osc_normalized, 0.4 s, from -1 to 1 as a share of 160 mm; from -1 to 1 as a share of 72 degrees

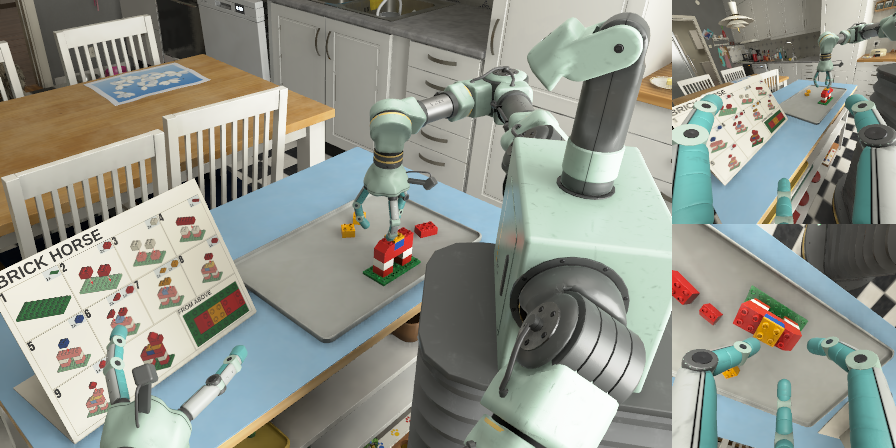R 308 -409 952, 0 0 -100, 55 84 0, 61, tips 0 -39 146, 33 19 147, -33 19 147. L 486 232 1116, 11 -98 -14, -91 -16 38, 142, tips 0 82 147, 71 -41 147, -71 -41 147. Base. Camera 203 729 1676, 15 -83 -54, -98 -19 1

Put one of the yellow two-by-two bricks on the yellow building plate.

[0.254, -0.354, -0.152, 0.002, 0.001, 0.236, 0.13, 0.000, 0.000, 0.000, 0.000, 0.000, 0.000, 0.000, 0.000, 0.000, 0.000, 0.000, 0.000, 0.000, 0.000, 0.000, -1.00, 0.000, 0.000, 0.000, 0.000, 0.000, 0.000, 0.000, 0.000, 0.000, 0.000, 0.000, 0.000]
